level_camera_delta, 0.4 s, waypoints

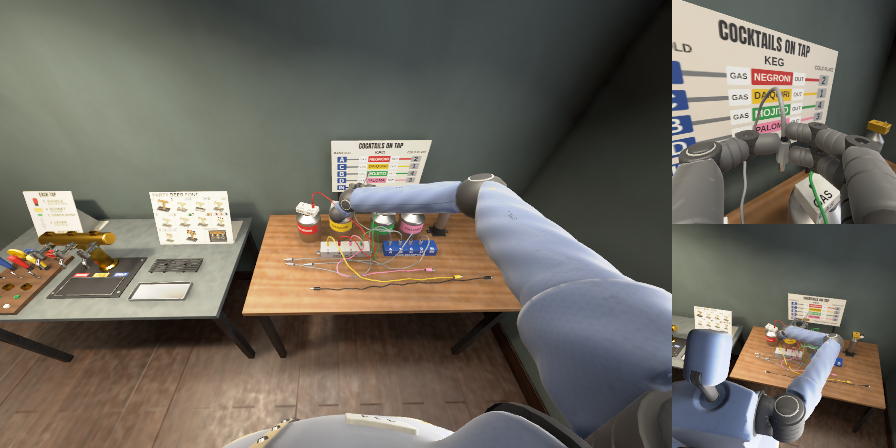R 155 637 913, 56 7 82, 83 0 -56, 5, tips 0 -15 158, 15 10 160, -15 15 160. Base. Camera 971, 0 70 72, 100 0 0

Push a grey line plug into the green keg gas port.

R501500500500500500495t500515491i500485491m500487493 B500500500
